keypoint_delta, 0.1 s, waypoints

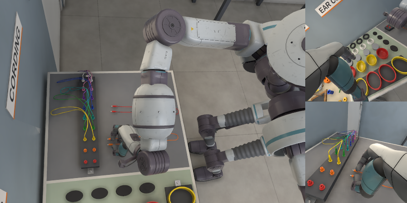R 40 1047 344, -43 90 2, -13 -8 99, 2, tips 24 42 133, 27 75 136, 9 54 92. L 377 815 -39, 0 100 0, 99 0 11, 119, tips 21 14 152, 30 -130 154, 6 -130 154. Base. Camera 1068, 17 87 46, 98 -19 0

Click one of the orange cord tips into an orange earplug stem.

R497508502501500491498500500t499501500i500501499m500500500 B500500500
